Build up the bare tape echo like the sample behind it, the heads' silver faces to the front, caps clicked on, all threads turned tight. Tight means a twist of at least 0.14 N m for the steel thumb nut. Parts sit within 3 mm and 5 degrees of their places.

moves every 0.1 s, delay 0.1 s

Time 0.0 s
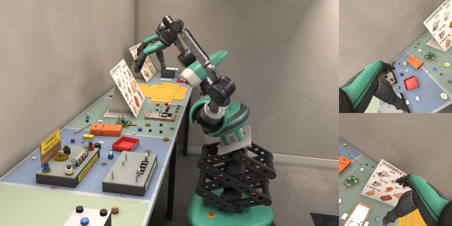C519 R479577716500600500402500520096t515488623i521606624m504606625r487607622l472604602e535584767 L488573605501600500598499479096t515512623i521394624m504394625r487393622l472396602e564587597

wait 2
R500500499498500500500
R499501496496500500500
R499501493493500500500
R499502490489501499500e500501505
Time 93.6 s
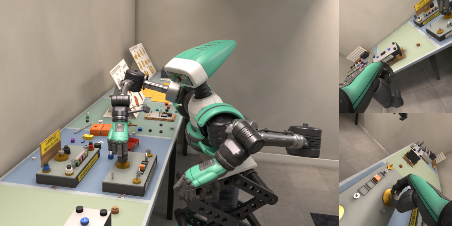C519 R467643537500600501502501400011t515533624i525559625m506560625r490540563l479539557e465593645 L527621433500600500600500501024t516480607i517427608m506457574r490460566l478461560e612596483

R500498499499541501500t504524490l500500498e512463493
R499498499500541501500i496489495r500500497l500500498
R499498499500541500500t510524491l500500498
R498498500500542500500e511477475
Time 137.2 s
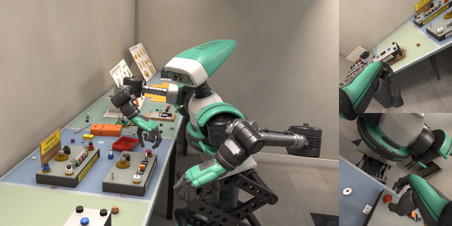C519 R490638559504600500599496485037t515519625i523577627m506566623r490540565l479539559e464601642 L527621433500600500600500501024t516480607i517427608m506457574r490460566l478461560e612595483

Rt501473497i495524496m500484460r500500501
Ri498514497m501495475
Ri497506498m501498489
Rm500499494
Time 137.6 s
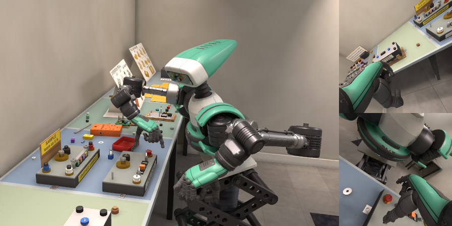C519 R490638559504600500599496485070t515489623i518605624m506544580r490540566l479539559e464601642 L527621433500600500600500501024t516480607i517427608m506457574r490460566l478461560e612595483

Rm500500495
hold
R498496501500501500500t500505501i500490502
R495489503500503500500t500511501i500489501
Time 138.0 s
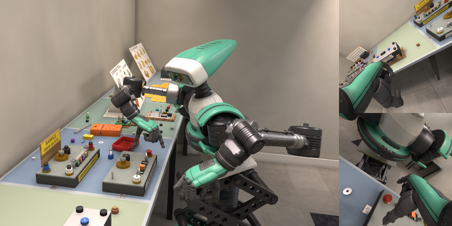C519 R490638559504600500599496485071t515488623i515605624m506544574r490540566l479539559e464601642 L527621433500600500600500501024t516480607i517427608m506457574r490460566l478461560e612595483

R488485506499508500500t500512501i500488501
R480486510499514500500t500513500i500489500
R471490514500521499500t500512500i500487500e504495532
R463494518500527499500t500513500i500487500
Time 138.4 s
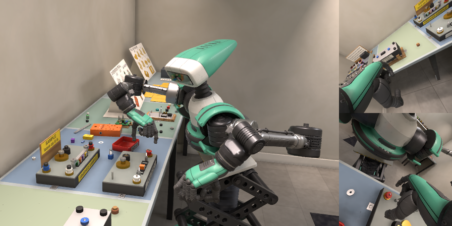C519 R484633562504600498596495472049t516503624i515589625m506544574r490540566l479539559e464600646 L527621433500600500600500501024t516480607i517427608m506457574r490460566l478461560e612595483

R457497520500533499500t500513500i500488500
R455499521500538500500t500511500i500488500
R455500521501540500500t500510500i500495500e516497545
R457500521501541500500t500508500i500495500e518494541
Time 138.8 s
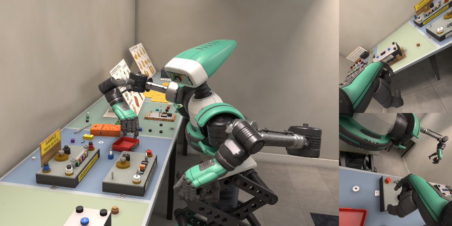C519 R468632570504600496572494431027t516517624i515574625m506544574r490540566l479539559e468600662 L527621433500600500600500501024t516480607i517427608m506457574r490460566l478461560e612596483

R458500520500541500500t500501500i500496500e519494537
R459500519500542500500t501512497i502482496m500500498r500500498l500500498
R461500518500542500500t500502500i500498500m500500501r501500500l500499500
R462499518500542499500t500511498i500491498m500500499r500500499l500500499
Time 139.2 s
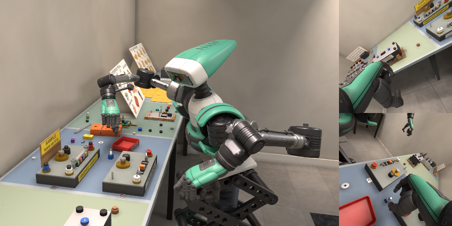C519 R451633578503600495523494403013t516526623i516563624m506543573r490540565l479540559e475598677 L527621433500600500600500501024t516480607i517427608m506457574r490460566l478461560e612596483

R463500518500541499500t499496501i498508502m500500501r500500501l500500501e515492518
R463500517501541499500i499505501e513489514
R464500517501541500500e510487508
R463500517501542500500
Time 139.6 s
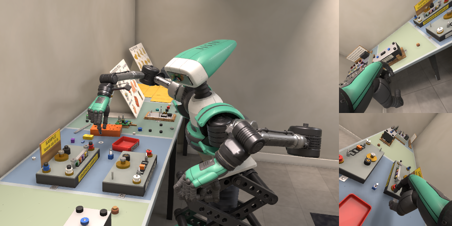C519 R436632585501600494467495406016t515525624i515568625m506543574r490540566l479539559e482595685 L527621433500600500600500501024t516480607i517427608m506457574r490460566l478461560e612596483

R463499517501542500500
R463500517501542499500
R462500516502542499500
R461500516502542499500e492485483
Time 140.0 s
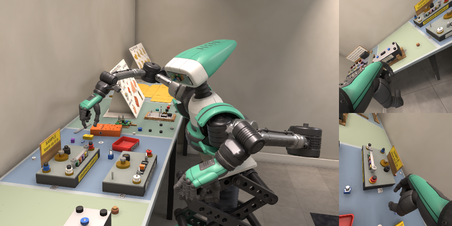C519 R421632593500600494421496439018t515524624i515569625m506543574r490540566l478539559e483591685 L527621433500600500600500501024t516480607i517427608m506457574r490460566l478461560e612596483

R461500517502542499500
R460500519502542499500
R458501519502542499500
R456502519502542499500e483491463
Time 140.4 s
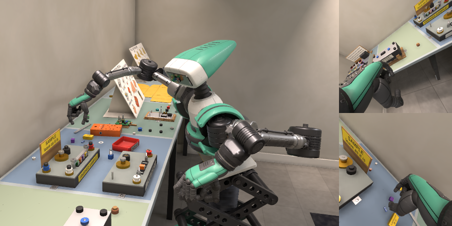C519 R405632600499600496400499492018t515524624i515569625m506543574r490540566l478539559e479587678 L527621433500600500600500501024t516480607i517427608m506457574r490460566l478461560e612596483

R456506520503542499500e482493457
R456510520503541499500
R460517518503537499500
R466524515502531499500
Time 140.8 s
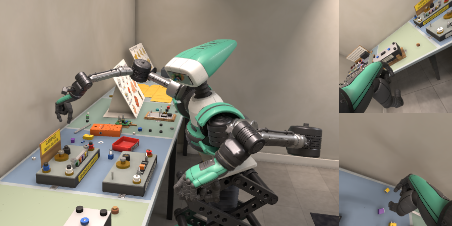C519 R388635609500600498412501547018t515524624i515569625m506543574r490540566l478539559e472585662 L527621433500600500600500501024t516480607i517427608m506457574r490460566l478461560e612595483

R475527511502523499500
R485526506501515500500
R493519502501508500500
R498512501
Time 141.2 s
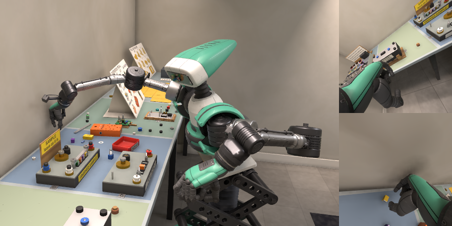C519 R378645613500600499429501570018t515524624i515569625m506543574r490540566l478539559e466592648 L527621433500600500600500501024t516480607i517427608m506457574r490460566l478461560e612595483

R500506500
R501502500500500500500
hold
hold
hold
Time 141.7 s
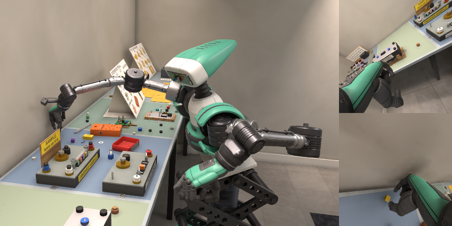C519 R378647613500600500430501571018t515524624i515569625m506543574r490540566l478539559e465593647 L527621433500600500600500501024t516480607i517427608m506457574r490460566l478461560e612595483

R500500500
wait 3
R501506499
R501513499500499500500
R501520500e499504501
R500520501500499500500
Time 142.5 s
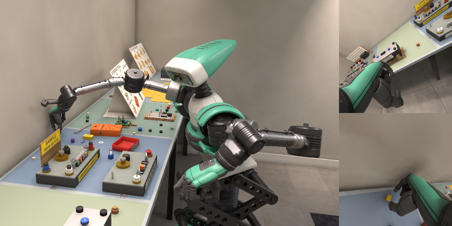C519 R378650613501600500429501571018t515524624i515569625m506543574r490540566l478539559e465594647 L527621433500600500600500501024t516480607i517427608m506457574r490460566l478461560e612595483

R500518500
R500514500
R501508500
hold
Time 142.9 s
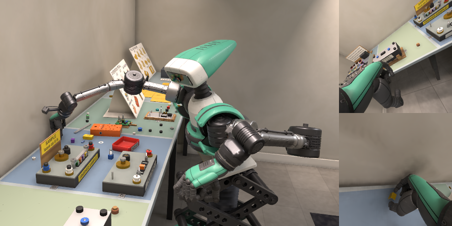C519 R378657613501600500429501570018t515524624i515569625m506543574r490540566l478539559e465597647 L527621433500600500600500501024t516480607i517427608m506457574r490460566l478461560e612596483

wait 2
Rt500503500i500497500
Rt500505500i500495500
hold
Rt500504500i500494500
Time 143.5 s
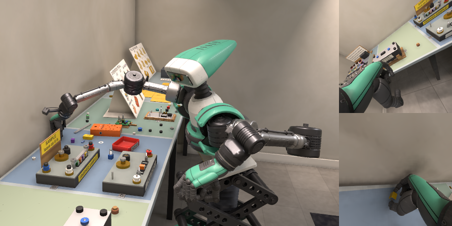C519 R379658613501600500429501570015t515526624i515568626m506543574r490540566l478539559e465597647 L527621433500600500600500501024t516480607i517427608m506457574r490460566l478461560e612596483

Rt500503500i500494500
Rt500503500i500494500
Rt500503500i501493499
Rt500500499i501496499
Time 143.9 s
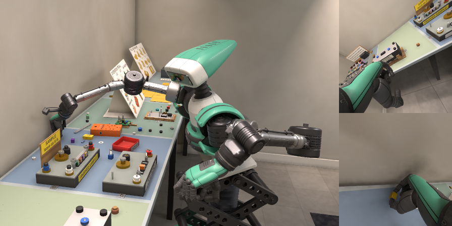C519 R379658613500600500429500570009t515530624i515563626m506543574r490540566l478539559e465597647 L527621433500600500600500501024t516480607i517427608m506457574r490460566l478461560e612596483

R500501500t500505498i501492497m500500499r500500499l500500499
Rt501511497i502488496m500500497r500500497l501500497
R500499500t501515496i502486495
R500491500i502487496m500500497r500500497
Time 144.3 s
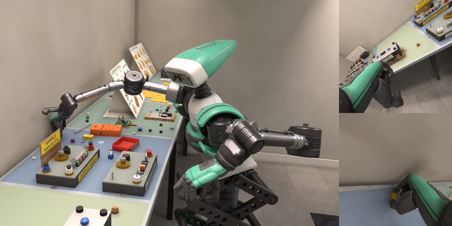C519 R378658613501600500429501570007t515530624i516560625m506544573r490540565l478539558e465597647 L527621433500600500600500501024t516480607i517427608m506457574r490460566l478461560e612596483

R500481500m500500497r500500497l501500498
R501471501t502514496m500500497l500500498
R503466501m500500497r500500497l500500498
R506462502m500500497r500500497l500500498
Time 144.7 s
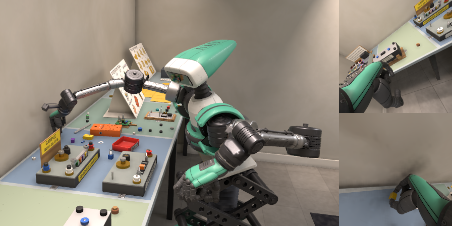C519 R379652613501600500429501570007t515531624i516560625m506544569r490540561l479539555e465595647 L527621433500600500600500501024t516480607i517427608m506457574r490460566l478461560e612596483

R510463502e506481508
R516469503m500500497r500501497l500501498e508481514
R520479504e508483517
R519491504m500500497l500501498
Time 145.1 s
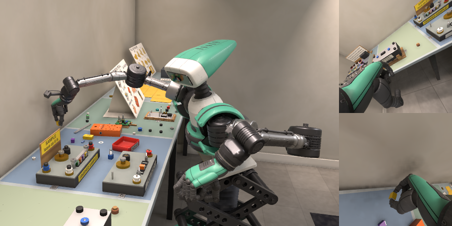C519 R382638614500600500429500570007t515531624i516560625m506544566r490540559l479540553e467588651 L527621433500600500600500501024t516480607i517427608m506457574r490460566l478461560e612596483

R515500504
R510504503m500501498r500501499l500501499
R506503501
hold
